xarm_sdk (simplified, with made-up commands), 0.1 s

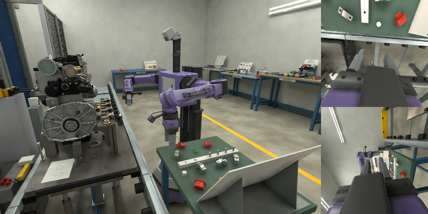R 491 84 277, 30 95 -12, 3 -14 -99, 26. L 466 567 194, 0 -1 -100, 27 96 -1, 59. Base. Camera 833 1157 587, -46 -84 -30, -88 48 -2
right.set_servo_cartesian([490.8, 84.4, 276.7, -97.0, -3.9, -16.8])
right.set_gripper_position(235)
left.set_servo_cartesian([465.8, 567.1, 194.3, -179.5, 0.1, 164.1])
left.set_gripper_position(535)
base.move(0.0, 0.0, 0.0)

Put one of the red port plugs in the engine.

right.set_servo_cartesian([481.1, 123.7, 274.6, -92.4, -3.2, -22.1])
left.set_servo_cartesian([442.4, 619.4, 154.1, -179.9, -0.2, 184.1])
